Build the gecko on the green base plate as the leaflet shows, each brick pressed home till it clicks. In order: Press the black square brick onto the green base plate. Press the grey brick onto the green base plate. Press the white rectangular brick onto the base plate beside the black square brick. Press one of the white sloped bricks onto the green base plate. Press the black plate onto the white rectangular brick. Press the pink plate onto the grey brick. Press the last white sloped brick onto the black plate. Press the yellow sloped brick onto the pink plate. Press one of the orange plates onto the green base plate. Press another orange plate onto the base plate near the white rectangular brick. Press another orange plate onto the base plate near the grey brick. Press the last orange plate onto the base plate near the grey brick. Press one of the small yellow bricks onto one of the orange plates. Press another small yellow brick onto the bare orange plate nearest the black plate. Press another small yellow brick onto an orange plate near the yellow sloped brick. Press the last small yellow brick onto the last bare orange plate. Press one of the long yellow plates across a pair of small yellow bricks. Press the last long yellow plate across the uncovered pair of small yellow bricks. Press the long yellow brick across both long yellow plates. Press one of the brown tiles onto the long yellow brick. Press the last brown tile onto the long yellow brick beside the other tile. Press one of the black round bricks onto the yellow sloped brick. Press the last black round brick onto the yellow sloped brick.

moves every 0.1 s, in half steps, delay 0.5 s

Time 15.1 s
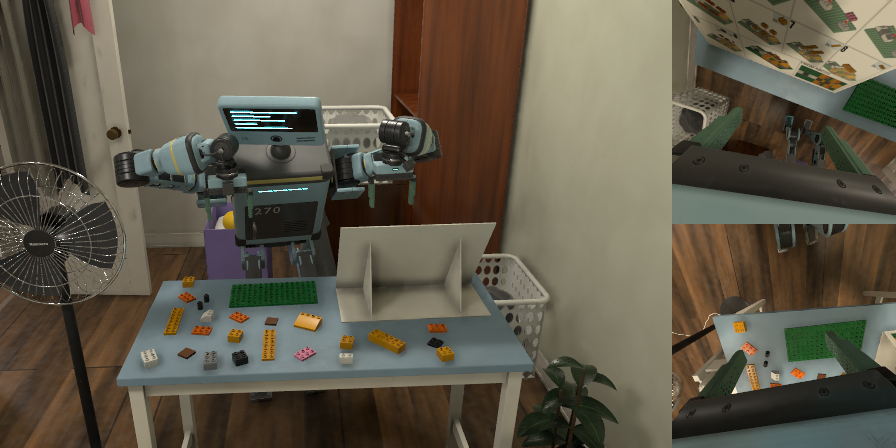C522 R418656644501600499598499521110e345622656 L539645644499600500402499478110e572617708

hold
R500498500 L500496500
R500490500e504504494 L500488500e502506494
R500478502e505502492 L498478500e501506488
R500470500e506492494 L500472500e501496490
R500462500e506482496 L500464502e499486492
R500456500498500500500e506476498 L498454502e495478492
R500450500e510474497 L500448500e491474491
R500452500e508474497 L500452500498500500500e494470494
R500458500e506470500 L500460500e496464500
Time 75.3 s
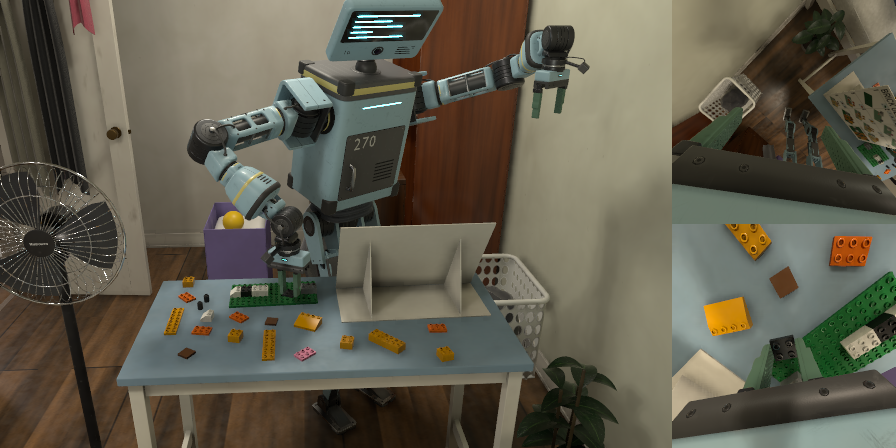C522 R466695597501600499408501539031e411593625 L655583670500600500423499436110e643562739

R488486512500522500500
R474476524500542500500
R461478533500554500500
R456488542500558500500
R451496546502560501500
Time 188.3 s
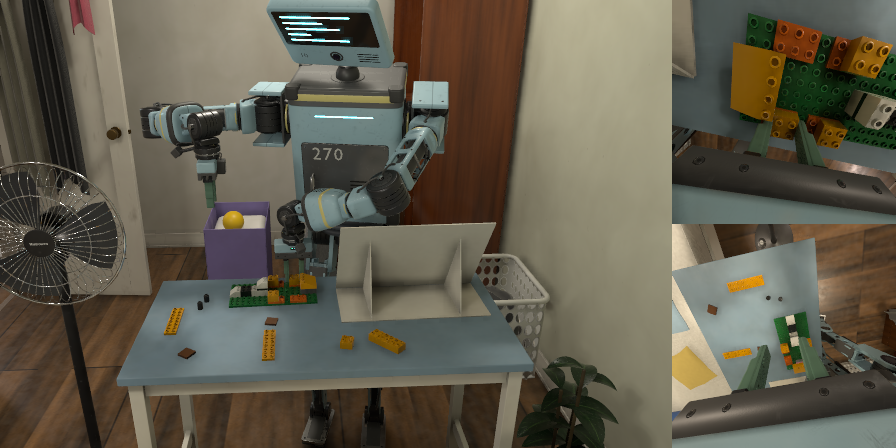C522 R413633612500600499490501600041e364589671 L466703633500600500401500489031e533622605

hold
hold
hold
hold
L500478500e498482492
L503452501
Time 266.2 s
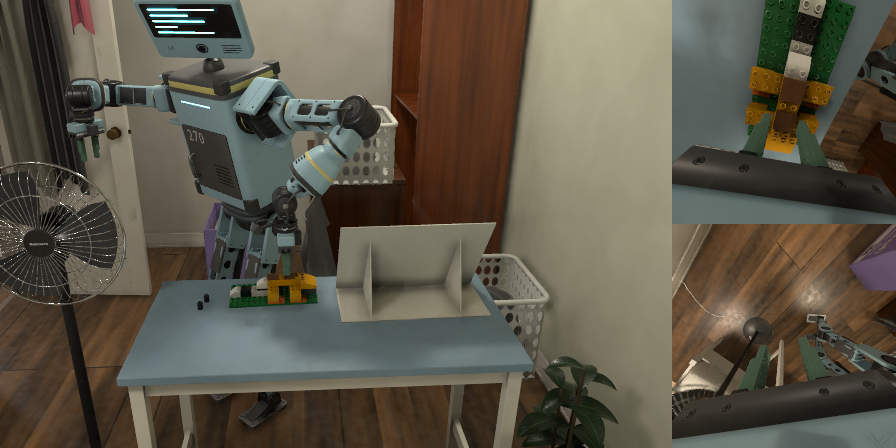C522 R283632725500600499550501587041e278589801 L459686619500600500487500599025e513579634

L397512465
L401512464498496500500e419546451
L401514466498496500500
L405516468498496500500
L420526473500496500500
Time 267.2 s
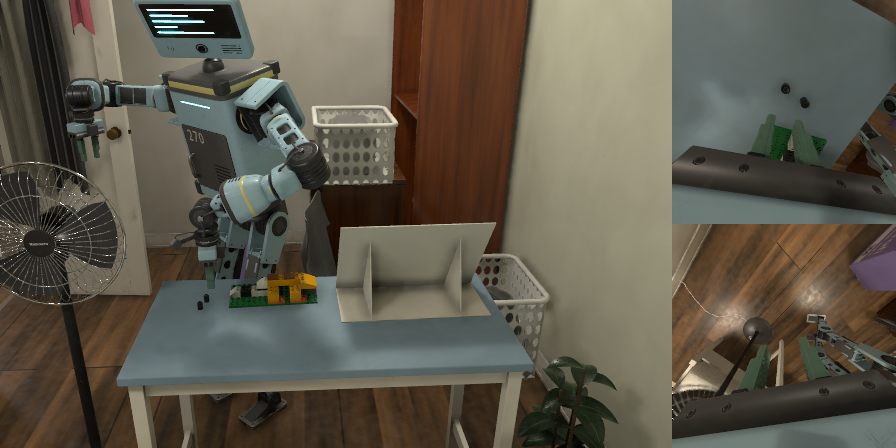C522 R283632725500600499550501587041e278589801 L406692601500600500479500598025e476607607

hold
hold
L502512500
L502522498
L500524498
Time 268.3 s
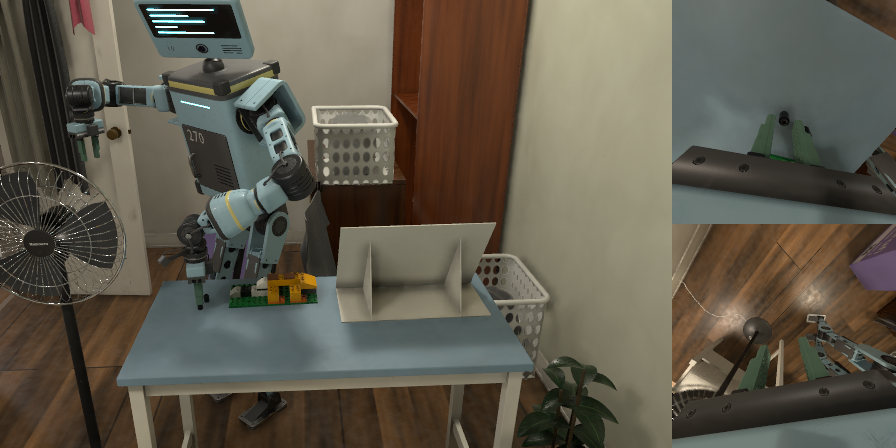C522 R283632725500600499550501587041e278589801 L401702599500600500478500598025e470613607

L500502500500500500475
hold
hold
hold
hold
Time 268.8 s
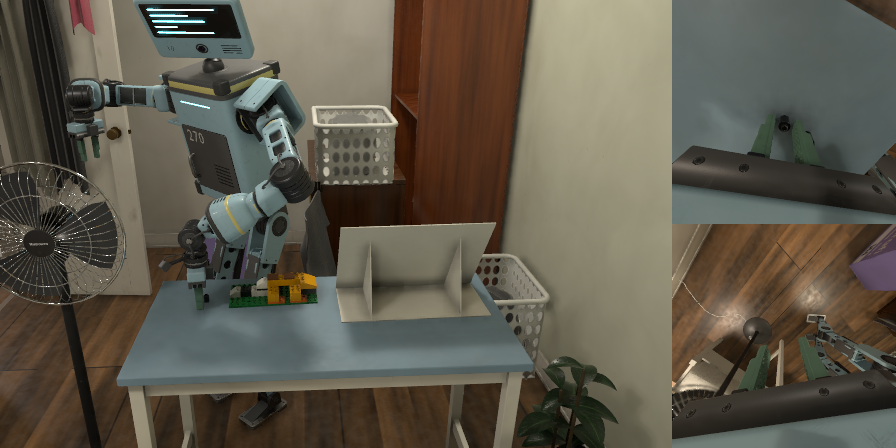C522 R283632725500600499550501587041e278589801 L401705599500600500478500598025e469614607

hold
L500472500
L504446501
L524432508
L546438519500502500500
L570452527500504500500
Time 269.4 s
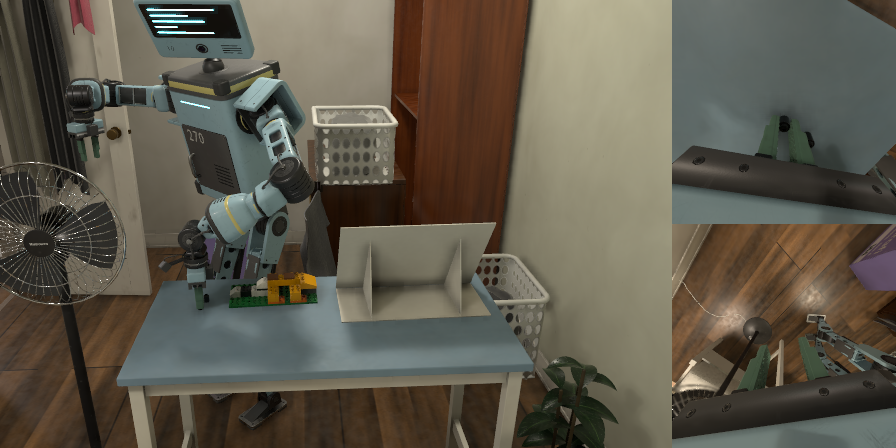C522 R283632725500600499550501587041e278589801 L401706599500600500478500598015e469614607

L585470534
L592482537502504500500
L594486539
L594488539500504500500
L592488537
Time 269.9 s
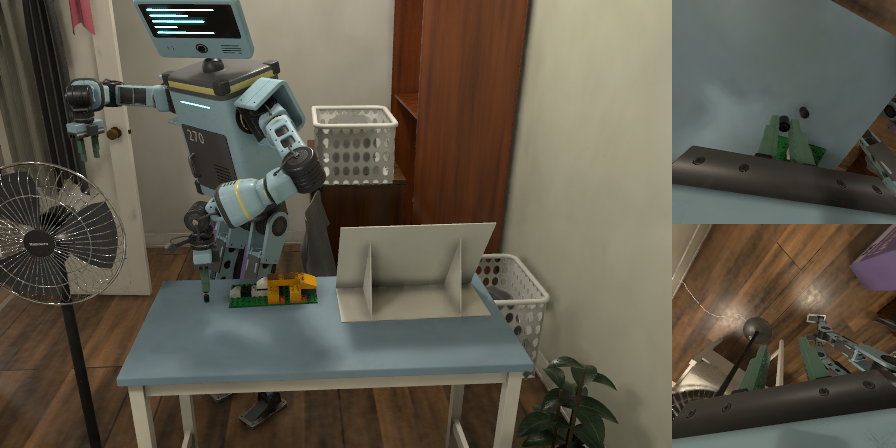C522 R283633725500600499550501587041e278589801 L411691602499600499479501598015e481605609

L592488537502504500500
L592488537e559444559
L594488539500504500500e556444567
L592486537
L592490537500502500500
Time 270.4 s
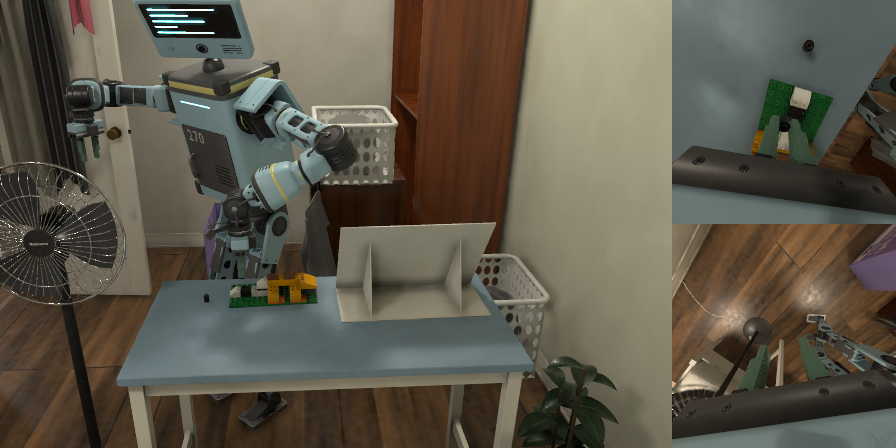C522 R283633725500600499550501587041e278589801 L436686613499600499482501598015e501592621

L587496536502504498500
L574510530
L554522521500502500500e510484523
L530530511
L513528504
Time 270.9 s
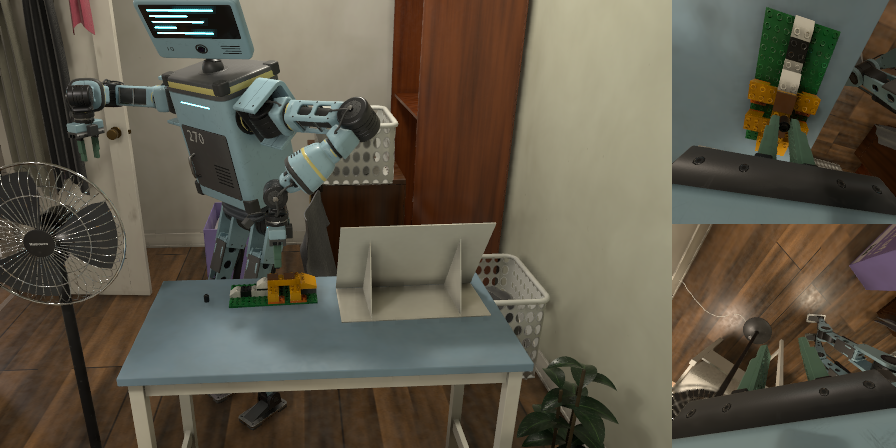C522 R283632725500600499550501587041e278590801 L460683623499600499486501599015e515576638

L502516500
L498504498
L498500500
hold
hold
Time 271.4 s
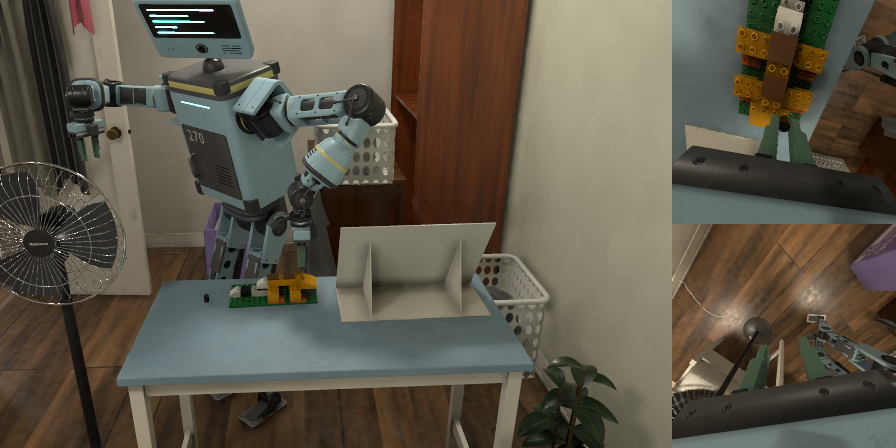C522 R283632725500600499550501587041e278589801 L473689628500600499488501599015e517572642

L500502500
L500506500
L500508500
L500510500
L500510500
L500508500500502500500
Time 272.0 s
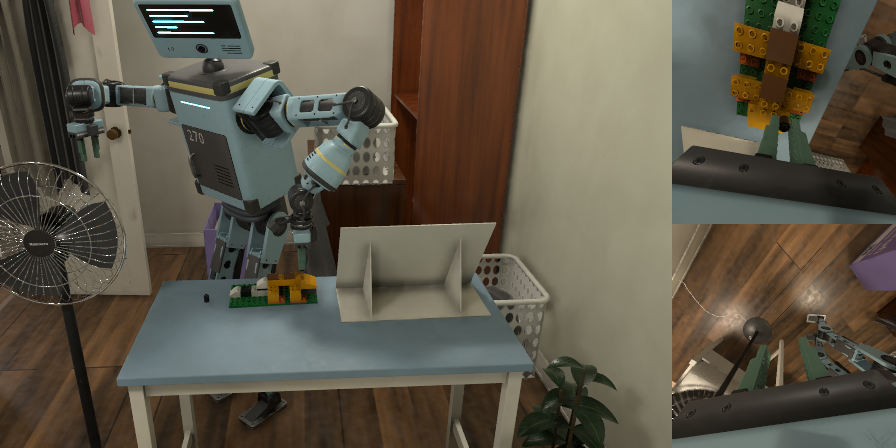C522 R283632725500600499550501587041e278590801 L473689628500600499488501599015e517573642

L500506500
L502504500
hold
L502502498
L502502500
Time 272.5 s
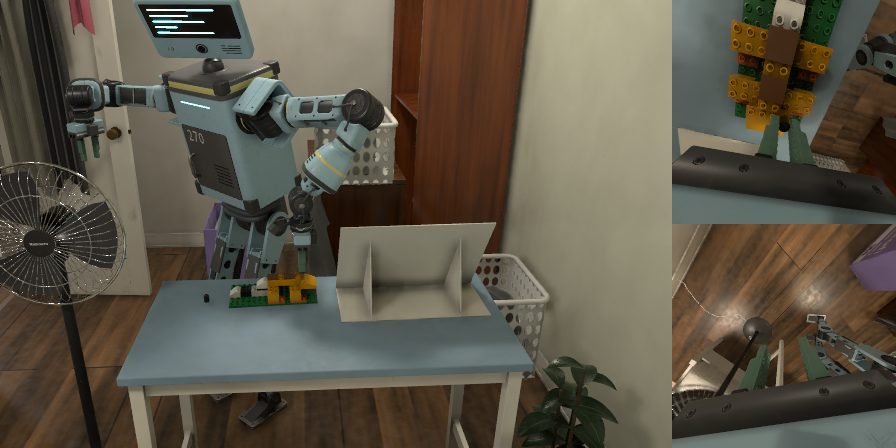C522 R283632725500600499550501587041e278590801 L473692628500600499488501599015e516575640

L502502502
L500502502
L498502500
hold
L500502498
hold
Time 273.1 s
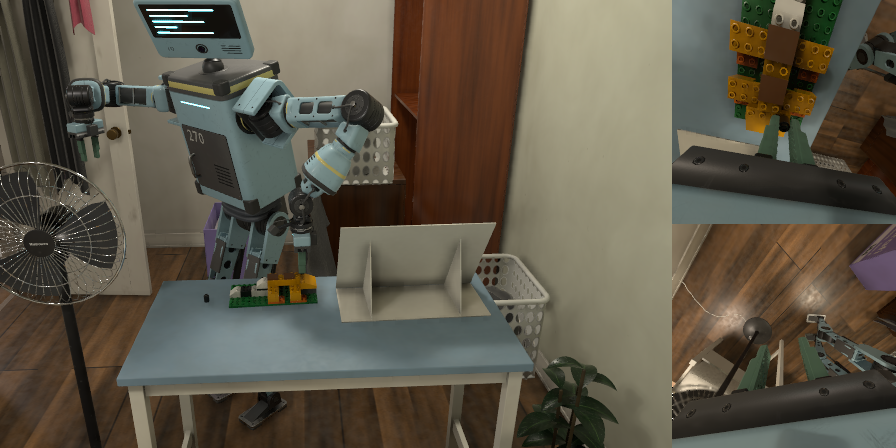C522 R283633725500600499550501587041e278590801 L473692628500600499488501599015e516575640

L500506500
hold
hold
hold
L500504500
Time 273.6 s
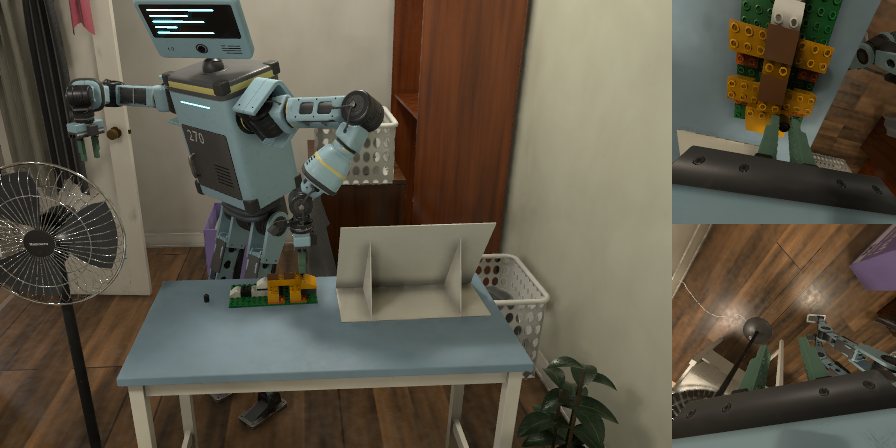C522 R283632725500600499550501587041e278590801 L473692628500600499488501599015e516575640

hold
L500504500
hold
hold
L500502500
hold
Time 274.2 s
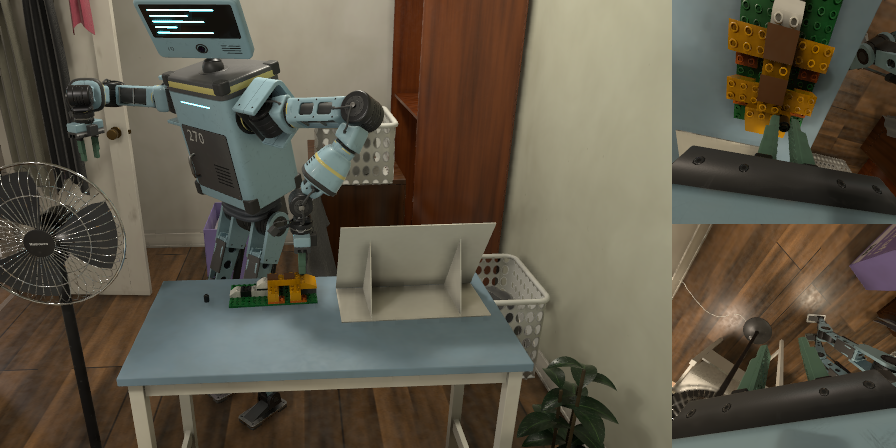C522 R283633725500600499550501587041e278590801 L473693628500600499488501599015e516575639

L500500500
L500500500500500500510
L500500500500500500508
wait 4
L500478500
L500458500
L500466500
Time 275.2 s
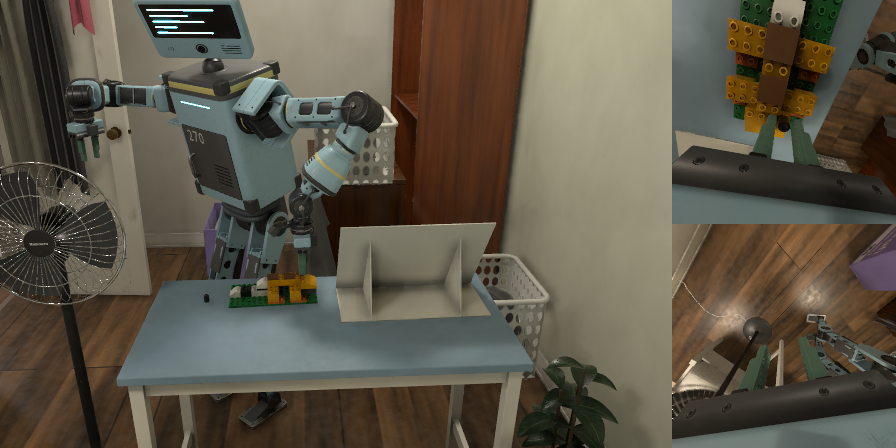C522 R283632725500600499550501587041e278590801 L473693628500600499488501599023e516575639

L500486500
hold
hold
L500500500500500500477
hold
hold
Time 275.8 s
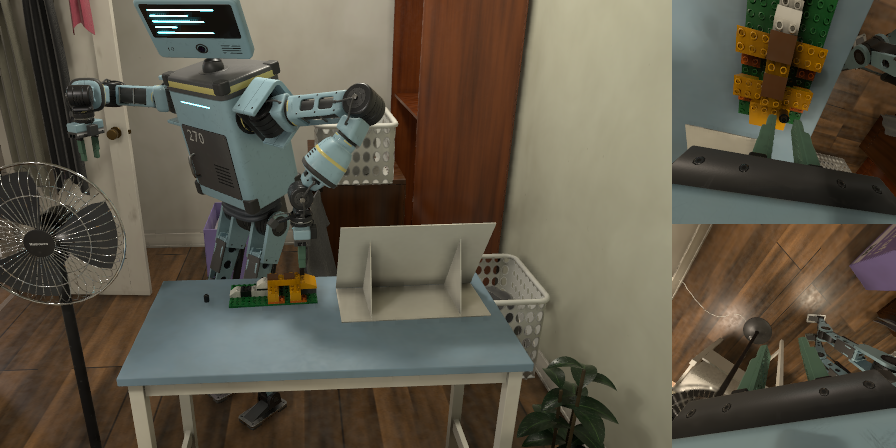C522 R283632725500600499550501587041e278589801 L473687628500600499488501599023e517571643

hold
L500502500
L500506500
L500510500
L500510500
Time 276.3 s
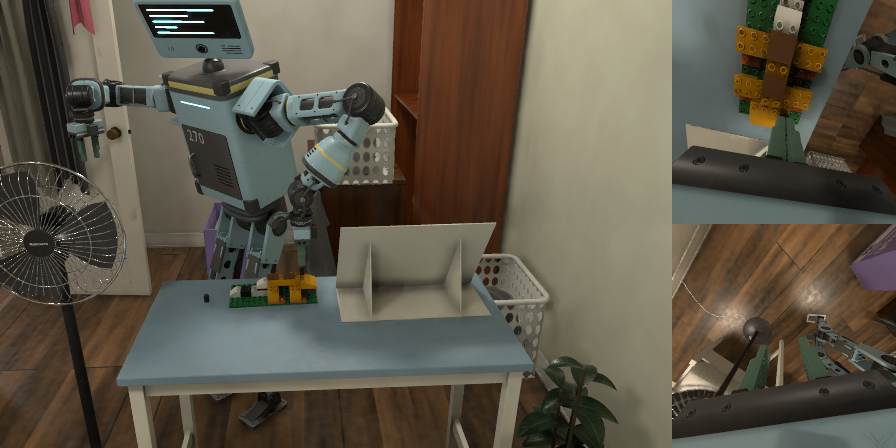C522 R283632725500600499550501587041e278590801 L473687628500600499488501599000e517571643

L500510500
L500510498e502512498
L500510498
hold
L500506500
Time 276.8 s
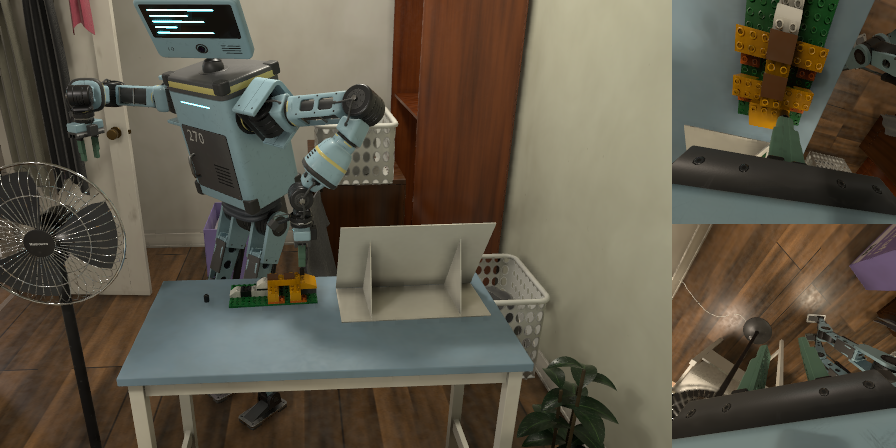C522 R283632725500600499550501587041e278590801 L473688628500600499488501599000e517572642

L500504500
L500502500
hold
hold
L489480498
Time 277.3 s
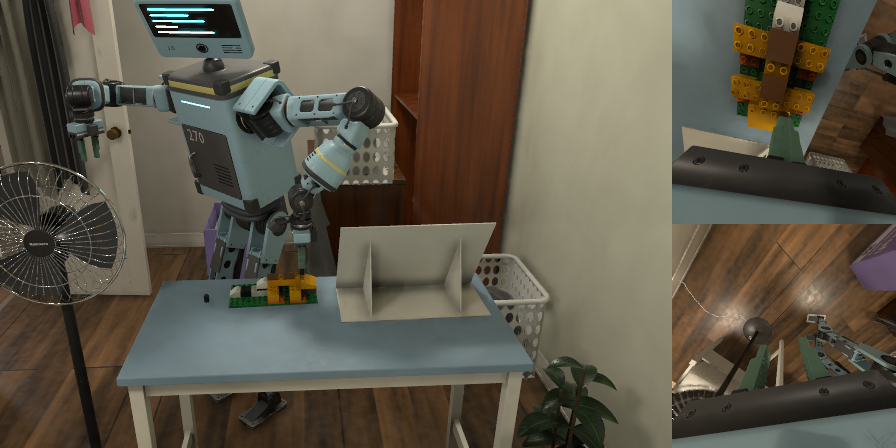C522 R283633725500600499550501587041e278589801 L473689628500600499488501599000e517573642

L474464492500500500536
L447470485
L419488479
L405500476
L402508474
L404512474
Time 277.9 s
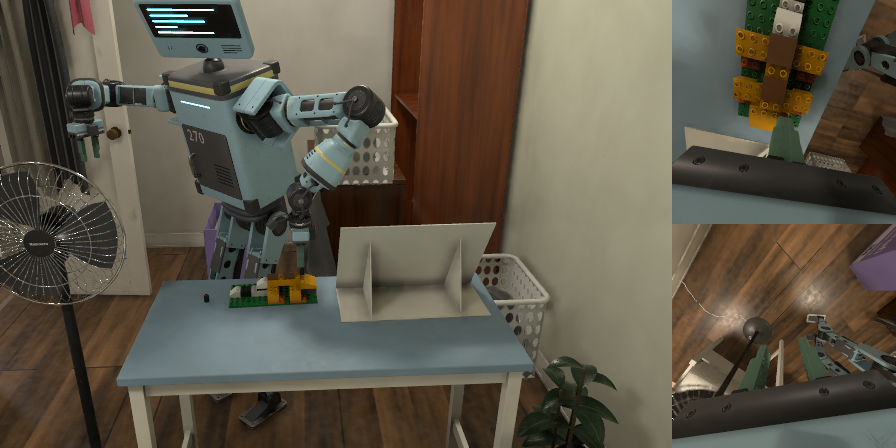C522 R283632725500600499550501587041e278589801 L470685627500600499488501599008e517572643

L405514476
L405512476
L404512474
L404514474
L405514476
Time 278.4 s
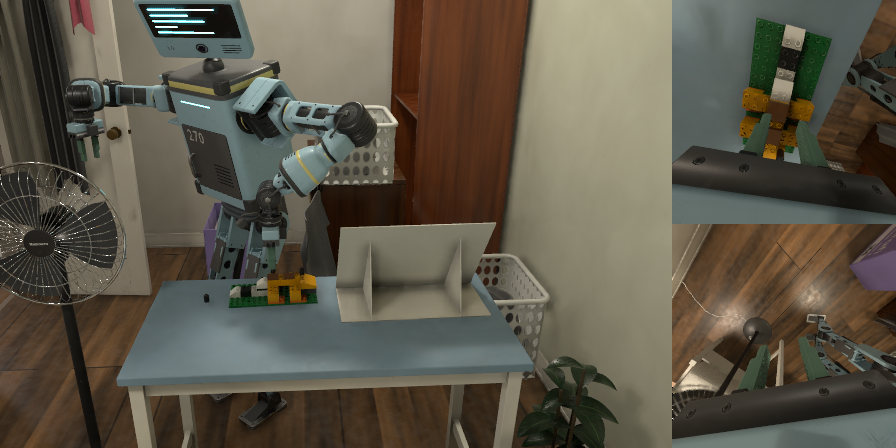C522 R283632725500600499550501587041e278589801 L446685620500600499488501599036e508586628

L406516476e420542457
L413522478e419536463
L430530482
L449534486
L475536494
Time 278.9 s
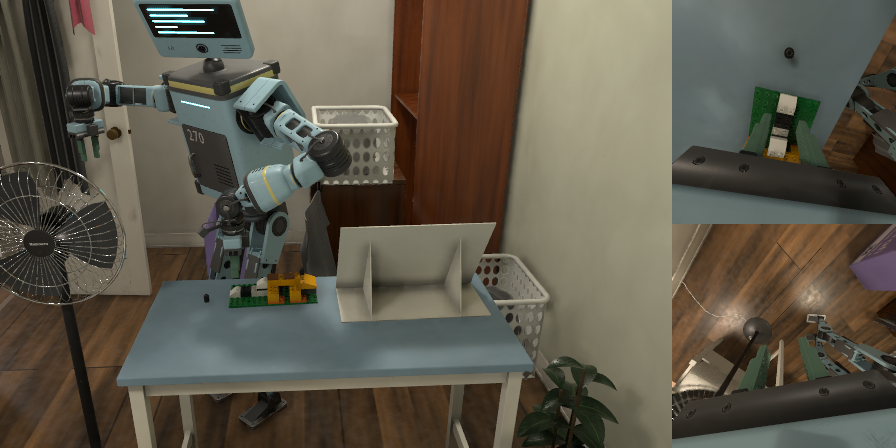C522 R283632725500600499550501587041e278589801 L420689614500600500488500599036e490601613

L494528499
L500516500
L500506500
hold
hold
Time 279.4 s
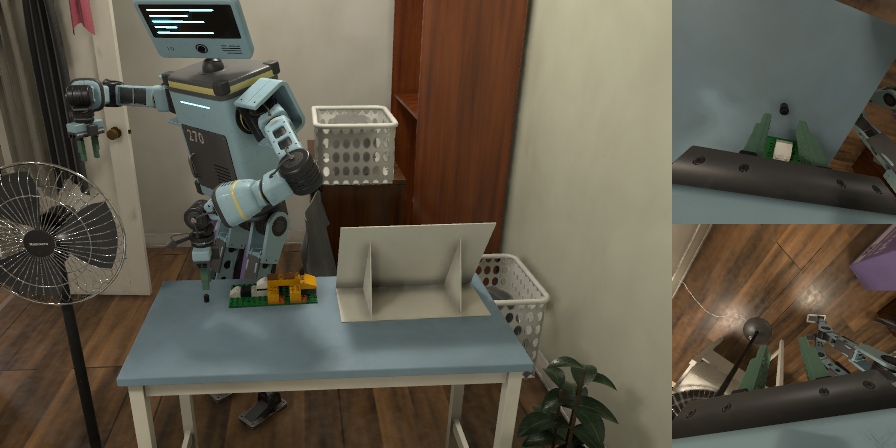C522 R283633725500600499550501587041e278589801 L404697609500600500488500599036e473610607

L500510500
L500520500
L500524500
L500522500
L502518500
L500512500
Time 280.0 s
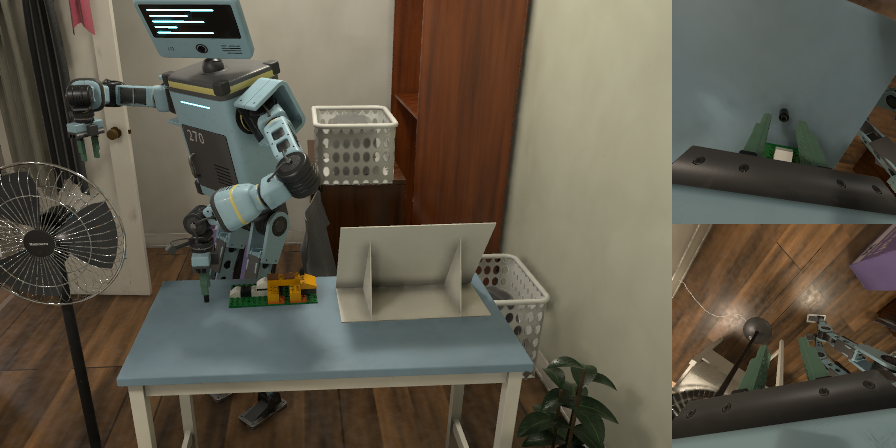C522 R283632725500600499550501587041e278589801 L404699609500600499488501599036e473611607

L500508500
hold
L500502500
L500502500500500500464
hold
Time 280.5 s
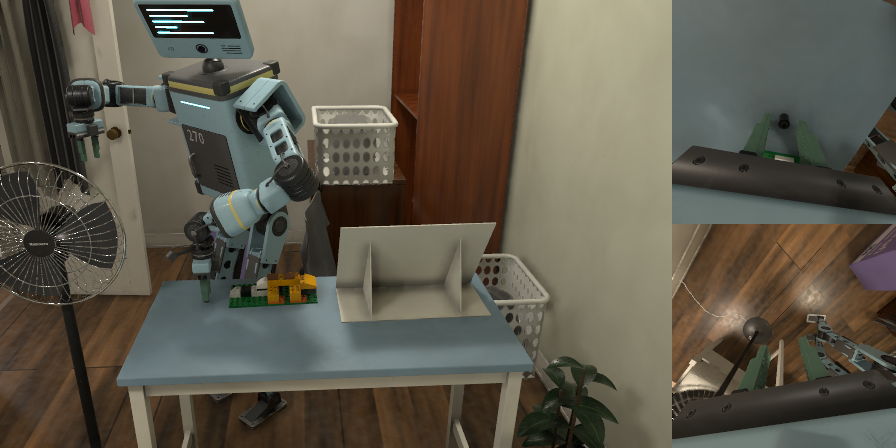C522 R283632725500600499550501587041e278589801 L404705609500600499488501599036e471614607

hold
hold
hold
hold
L504472501
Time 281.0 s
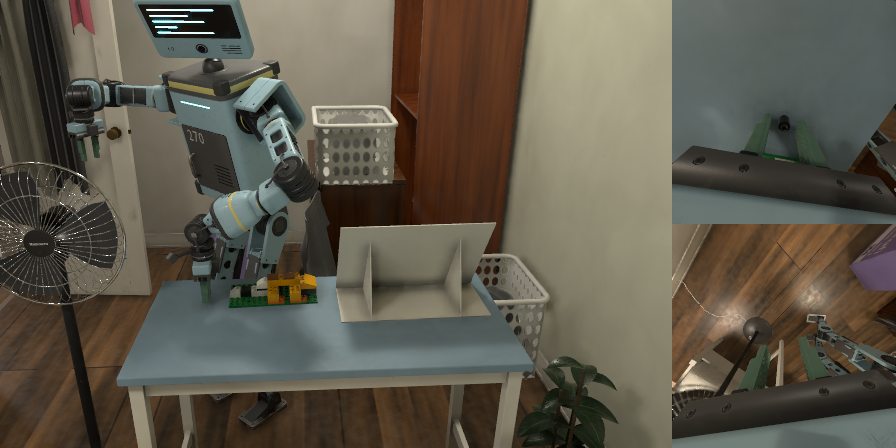C522 R283632725500600499550501587041e278589801 L404706609500600499488501599021e471614608

L514444502
L539432501
L568438505
L588450507
L597462510
L601472509
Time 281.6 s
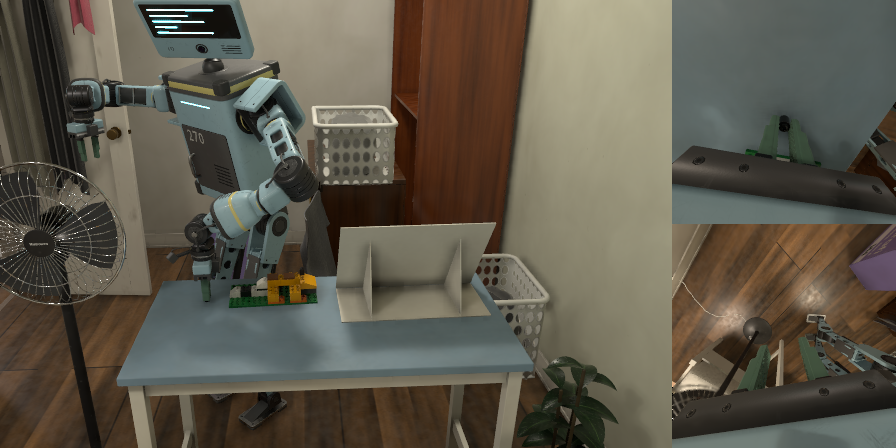C522 R283633725500600499550501587041e278589801 L404702609500600499488501599015e474611608

L603476509
L603476509
L603476511
L603478509e561442573
L603482509
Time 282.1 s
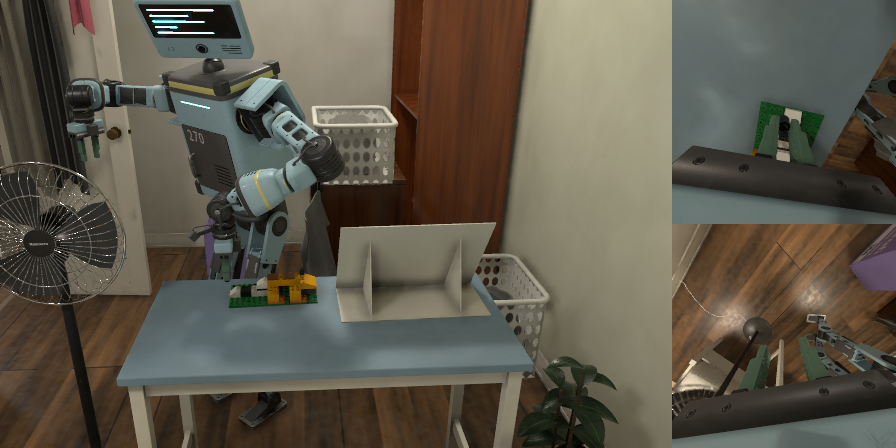C522 R283633725500600499550501587041e278590801 L425688611499600499488501599015e496597617

L601488509
L599498509
L578520507
L554538505
L527542502
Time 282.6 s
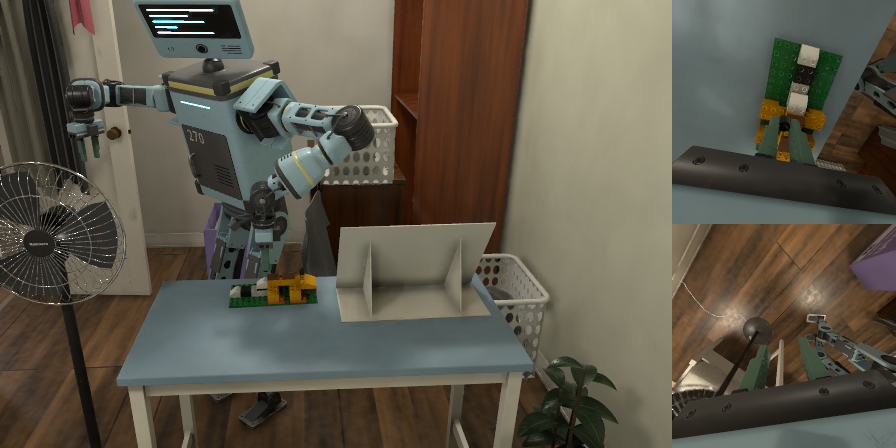C522 R283633725500600499550501587041e278590801 L450682613500600499488501599015e511583631

L510534500
L502518500
hold
hold
L500502500
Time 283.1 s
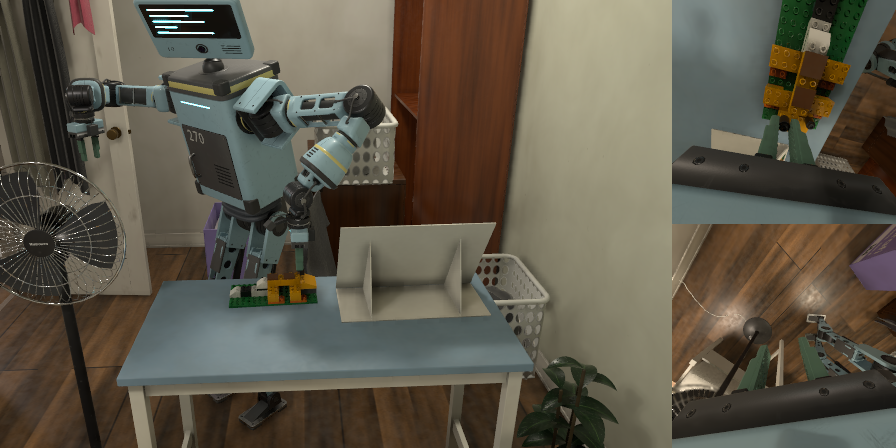C522 R283632725500600499550501587041e278590801 L473685616500600499488501599015e517573643

L500506500
L500508502
L500510502
L500510500
L500508500
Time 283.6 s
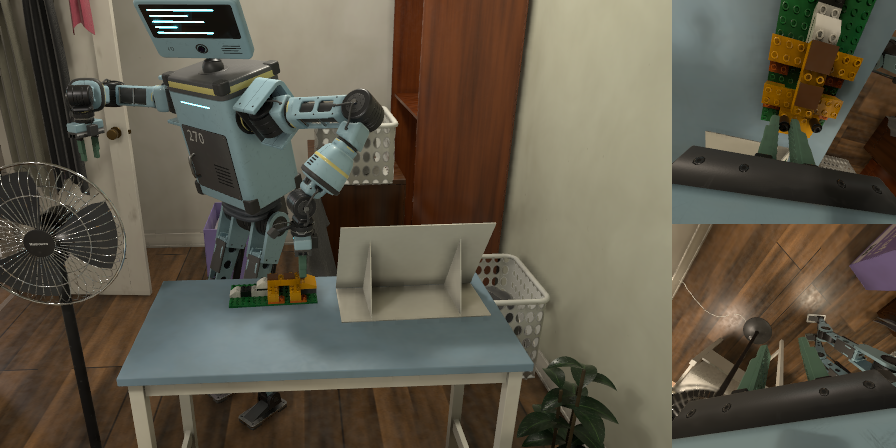C522 R283632725500600499550501587041e278590801 L474689616500600499488501599015e516575640

L500504500
L500504500
L502502498
L501502496
L502502498
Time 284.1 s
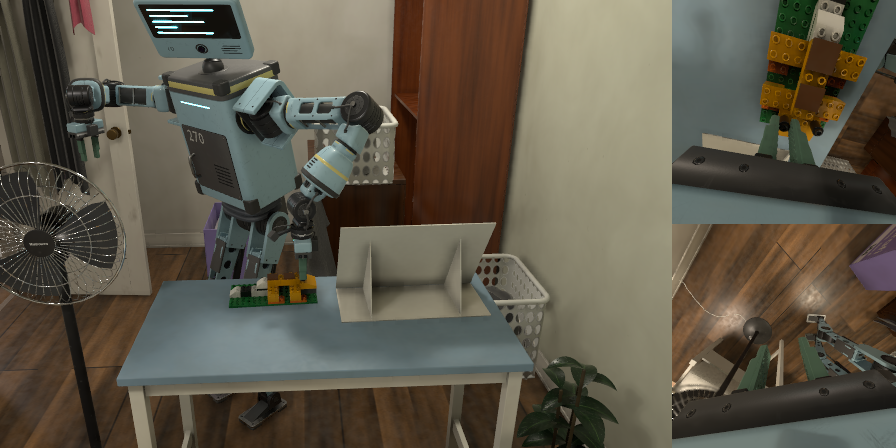C522 R283632725500600499550501587041e278590801 L474692616500600499488501599015e516576639

L500502502
L499500504
L496500503
L498500498
L501500496
L502504498
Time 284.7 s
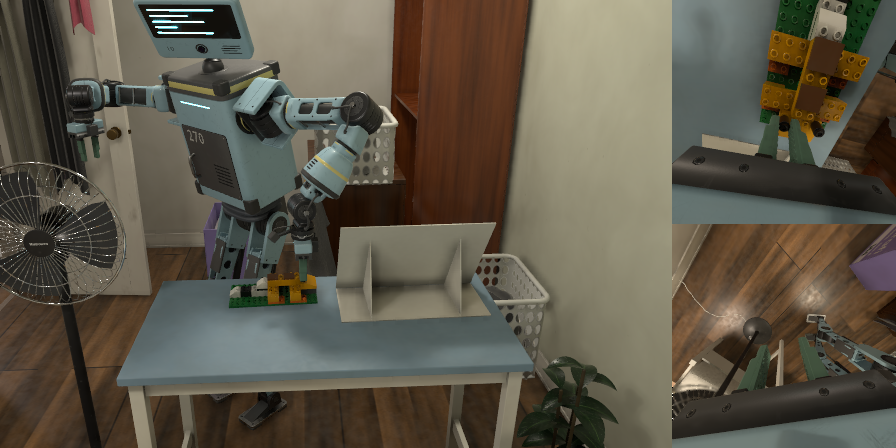C522 R283633725500600499550501587041e278590801 L474692616500600499488501599015e515576639

hold
L500504502
hold
hold
L500504502
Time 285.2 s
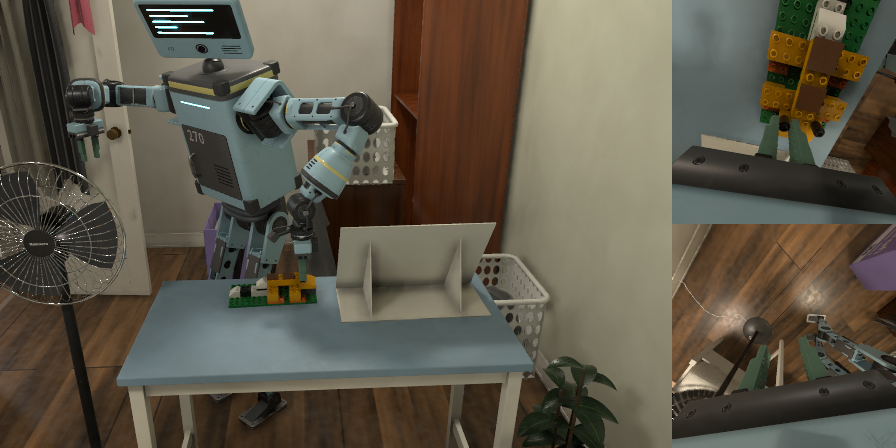C522 R283632725500600499550501587041e278590801 L474692616500600499488501599015e515576638

L500506502
hold
L500502502502500500500
hold
hold
L500500500
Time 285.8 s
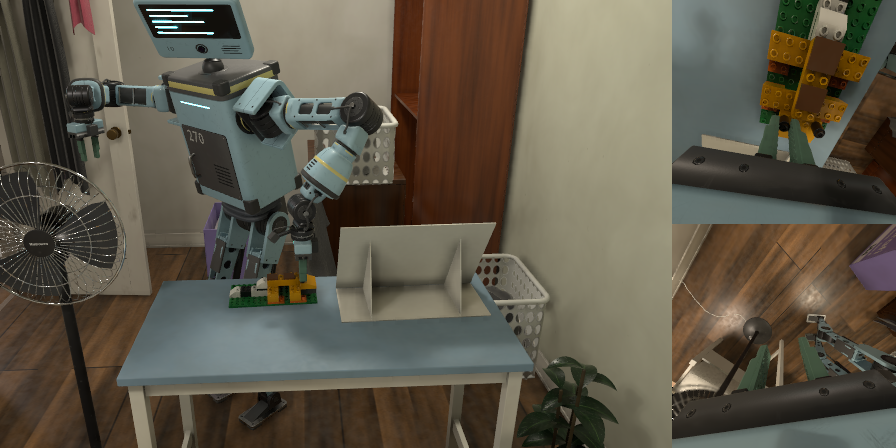C522 R283633725500600499550501587041e278590801 L474693616500600499488501599015e515577638

Le505504505
hold
L500500500500500500510
L500500500500500500508
hold
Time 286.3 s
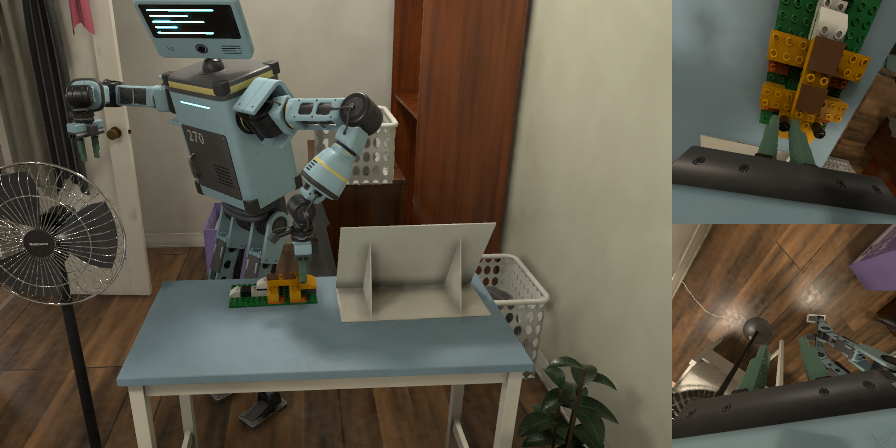C522 R283633725500600499550501587041e278590801 L474693616500600500488500599015e515577638

hold
hold
hold
L500476500
L500458500
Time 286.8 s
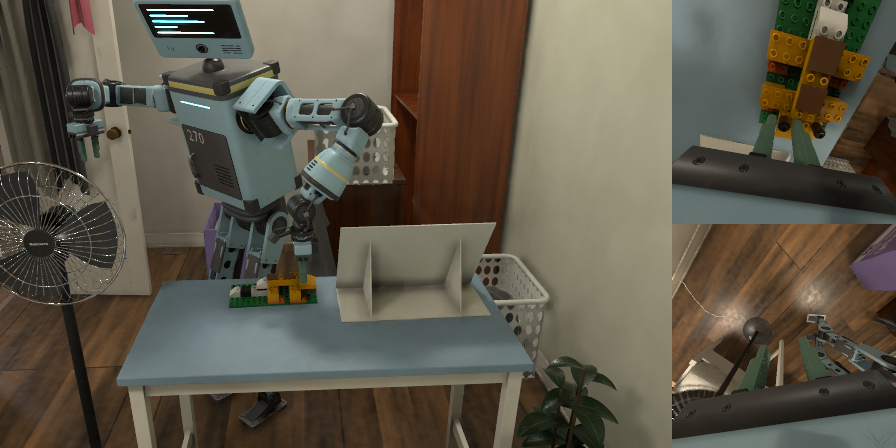C522 R283632725500600499550501587041e278589801 L474693616500600500488500599023e516577639

L500466500
L498486500
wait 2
L500500500500500500477
L500500500
hold
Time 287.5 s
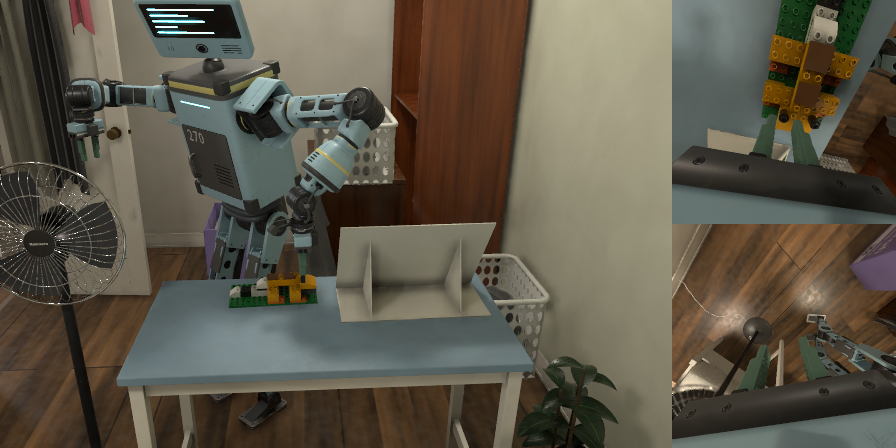C522 R283632725500600499550501587041e278589801 L474686616500600500488500599023e517574642

hold
L500502500
L500506500
L500510500
L500510500
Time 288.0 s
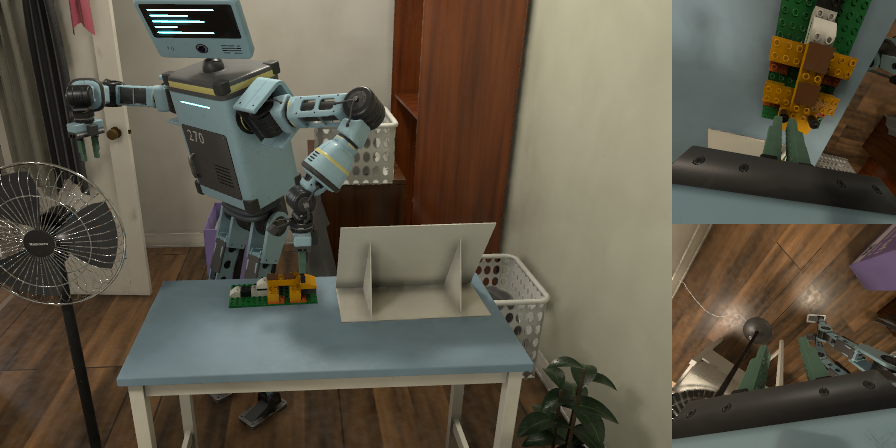C522 R283632725500600499550501587041e278589801 L474686616500600500488500599000e517574642

L500510500
L500510500
L500510502
hold
hold
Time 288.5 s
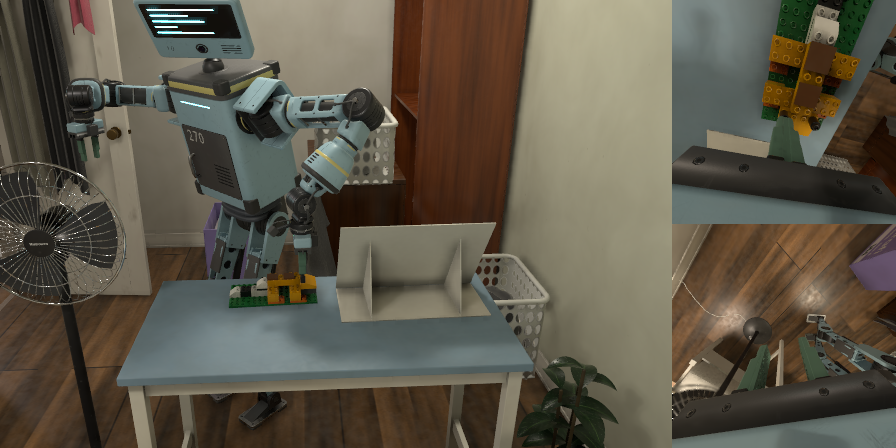C522 R283632725500600499550501587041e278589801 L474688616500600500488500599000e517575641

L500504500
L500502500
L500500500
hold
hold
L496478503
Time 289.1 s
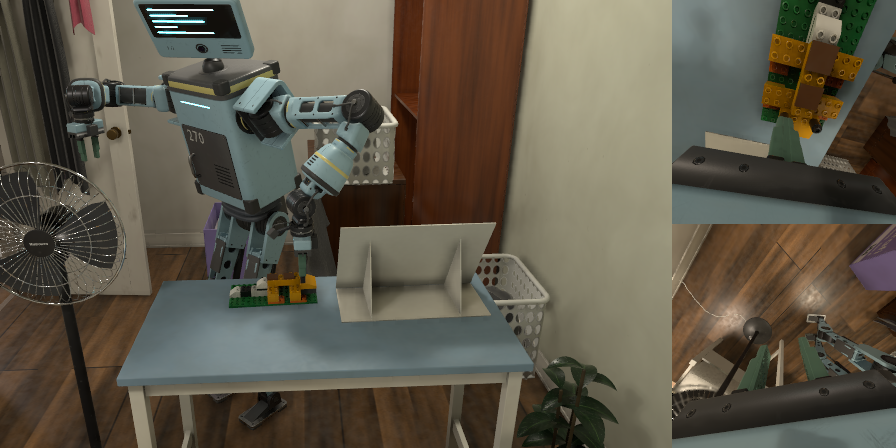C522 R283633725500600499550501587041e278589801 L474689616500600500488500599000e516575640

L490454504500500500540
L479434510500500500540e514476536
L466426514500500500540
L462424515500500500540
L462428513500500500540
L466442512500500500540
L471458511500500500540
L483488507500500500539
